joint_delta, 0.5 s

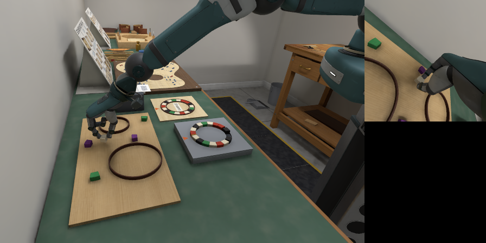R joints -23 79 50 14 -5, 748 311 43, 3 -5 -100, 89 46 0, 4, tips 15 33 124, 15 62 125, 7 43 68. Torso joints 778. Base. Camera 376 767 429, 23 -83 -51, -95 -31 6

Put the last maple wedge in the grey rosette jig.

R503300882318464496t501507498i501493498m500501496 B500500500
